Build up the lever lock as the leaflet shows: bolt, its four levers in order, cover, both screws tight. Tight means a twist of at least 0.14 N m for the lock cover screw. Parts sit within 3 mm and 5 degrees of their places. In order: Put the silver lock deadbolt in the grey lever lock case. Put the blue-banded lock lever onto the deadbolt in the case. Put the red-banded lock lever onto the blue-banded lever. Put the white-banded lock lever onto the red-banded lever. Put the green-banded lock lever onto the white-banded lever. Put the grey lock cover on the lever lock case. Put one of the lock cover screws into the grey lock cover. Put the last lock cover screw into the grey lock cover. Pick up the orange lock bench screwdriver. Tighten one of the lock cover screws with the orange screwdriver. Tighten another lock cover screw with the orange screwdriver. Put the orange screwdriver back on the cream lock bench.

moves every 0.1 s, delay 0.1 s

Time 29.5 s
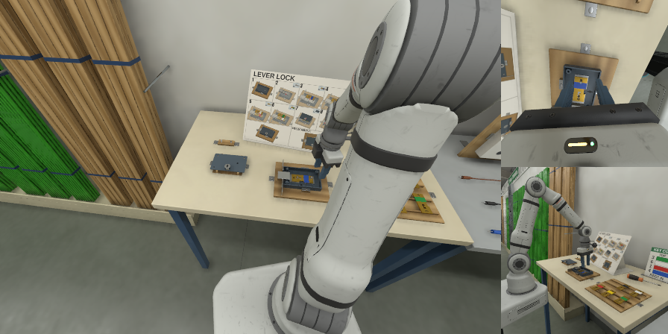C548 R563638366500600501517501401042e541519298

R550500482499458499500
R551500482500458499500
R550500483500459499500
R549501483499460499500
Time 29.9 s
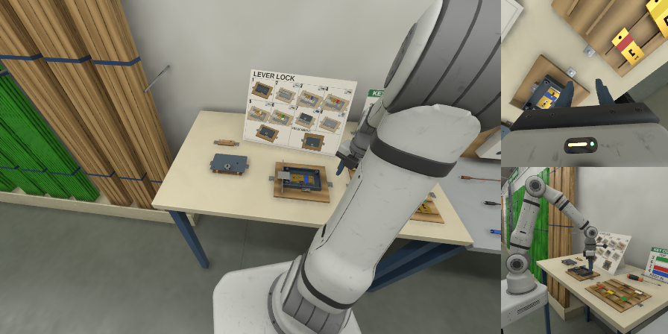C548 R584638359499600500570501428042e548520297

R546502484499462499500
R538506487499468499500
R530510490500476499500
R518515494500485499500
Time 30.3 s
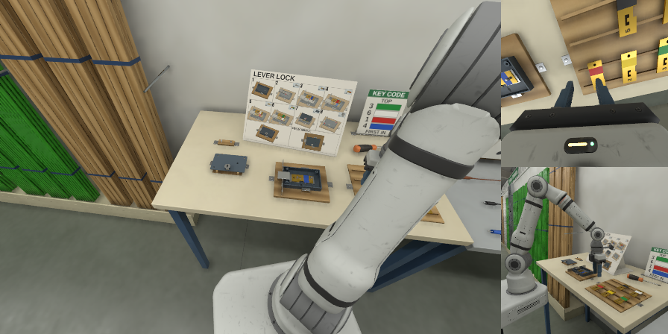C548 R602639353499600500596501473042e556521298

R508517497500493500500
R502514499
R500508500
R500503500
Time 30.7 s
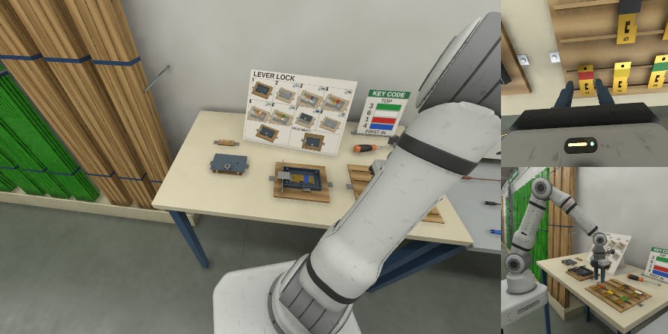C548 R607645351499600500599501487042e561524300

hold
hold
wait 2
R501504501
R502508502
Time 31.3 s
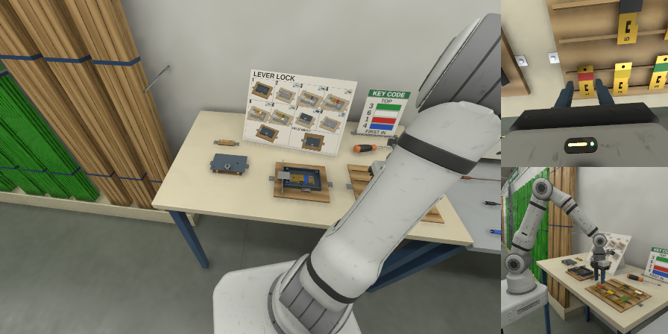C548 R607646351500600500599500487042e561524301

R502512502
R502514501
R501513500
R500510500500500499460
